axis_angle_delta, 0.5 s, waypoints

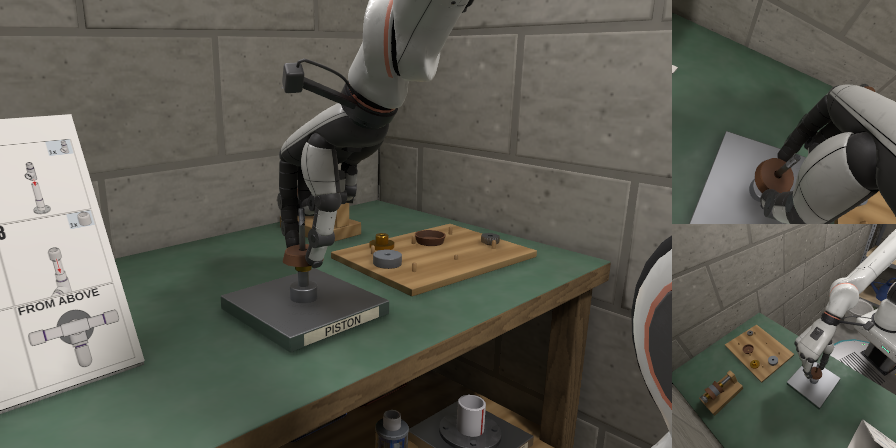R 605 77 856, -2 14 -99, 99 14 0, 25, tips 21 34 176, 22 96 178, 9 64 89, -14 60 79, -31 59 72. Base. Camera -91 280 1095, 90 -32 -28, -34 -94 -1

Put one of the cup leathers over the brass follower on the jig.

position: 0.0 0.0 -0.3; rotation: -0.23 -0.92 -0.31 0.2; gripper: 3.0; thumb: 0.0 -0.3 0.0; index: 0.0 0.3 0.0; middle: 0.0 0.0 0.0; ring: 0.0 0.0 0.0; little: 0.1 -0.1 0.0
